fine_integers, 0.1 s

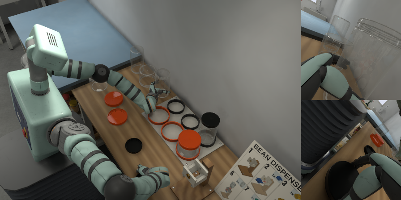R 297 -372 10, 0 0 -100, 3 100 0, 81, tips 13 -14 101, 17 91 103, 3 93 104. L 676 31 53, 95 6 -31, 6 -100 0, 81, tips 13 14 102, 18 -92 103, 4 -91 104. Base. Camera 7 -872 1173, 37 57 -74, 84 -54 0
29700,-37156,995,449,31388,42,8060,1260,-1404,10148,1750,9069,10340,350,9342,10378,67563,3104,5266,-25097,-726,-18286,8060,1262,1375,10184,1788,-9243,10269,365,-9106,10446,0,0,0

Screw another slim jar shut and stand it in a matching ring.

29702,-37196,940,452,31390,19,8060,1264,-1000,10299,1726,8713,10487,352,8792,10533,67570,3087,5259,-25099,-724,-18283,8060,1262,1475,10184,1786,-9210,10221,364,-8681,10488,6,-9,-2
